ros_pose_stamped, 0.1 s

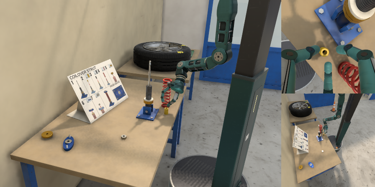R 292 129 778, 29 37 -88, 77 -64 -1, 41, tips 0 -29 152, 25 14 152, -25 14 152. Base. Camera -459 1283 1450, 59 -70 -41, -76 -65 2
pose: {position: {x: 0.2921, y: 0.1290, z: 0.7782}, orientation: {x: -0.879, y: -0.411, z: -0.215, w: 0.109}}
gripper: {position: 0.0409}
thumb: {thumb_x: 0.0000, thumb_y: -0.0292, thumb_z: 0.1520}
index: {index_x: 0.0247, index_y: 0.0143, index_z: 0.1522}
middle: {middle_x: -0.0247, middle_y: 0.0143, middle_z: 0.1522}
base: {forward: 0.0000, left: 0.0000, turn_left: 0.000}

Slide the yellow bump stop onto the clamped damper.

pose: {position: {x: 0.2927, y: 0.1317, z: 0.7552}, orientation: {x: -0.877, y: -0.415, z: -0.214, w: 0.109}}
gripper: {position: 0.0373}
thumb: {thumb_x: 0.0000, thumb_y: -0.0274, thumb_z: 0.1514}
index: {index_x: 0.0221, index_y: 0.0126, index_z: 0.1511}
middle: {middle_x: -0.0221, middle_y: 0.0126, middle_z: 0.1511}
